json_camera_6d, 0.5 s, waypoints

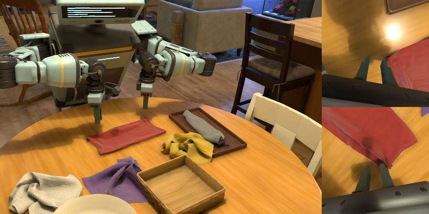R -249 48 1260, -2 91 42, 0 42 -91, 24. L -69 -12 1420, -9 84 53, -1 53 -85, 28. Base. Camera 717, 5 -88 -47
{"right": {"position": [-0.249, 0.048, 1.260], "rotation": [1.000, 0.018, 0.004, -0.003, 0.417, -0.909], "gripper": 0.024}, "left": {"position": [-0.069, -0.012, 1.420], "rotation": [0.996, 0.080, 0.044, -0.006, 0.534, -0.845], "gripper": 0.028}, "base": [0.000, 0.000, 0.000]}

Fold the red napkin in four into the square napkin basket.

{"right": {"position": [-0.247, 0.045, 1.268], "rotation": [0.994, 0.062, -0.088, -0.106, 0.419, -0.902], "gripper": 0.024}, "left": {"position": [-0.043, -0.023, 1.402], "rotation": [0.835, 0.335, -0.436, -0.545, 0.396, -0.739], "gripper": 0.028}, "base": [0.000, 0.000, 0.000]}
